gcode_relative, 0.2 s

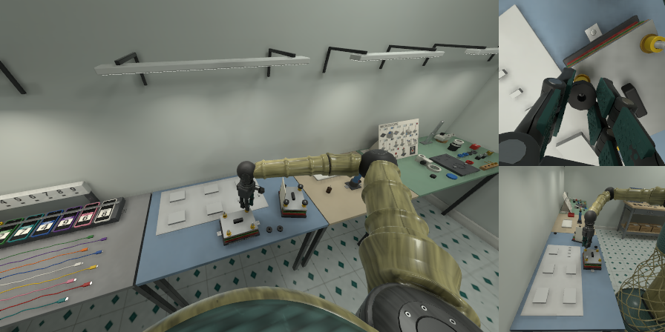R 649 -190 125, 0 0 -100, -65 76 0, 27. Base. Camera 131 -28 830, 73 -25 -64, -32 -95 0

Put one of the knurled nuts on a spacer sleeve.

G91 G1 X0.1 Y-0.3 Z-7.9 A0.0 B0.0 C0.0 S17.2
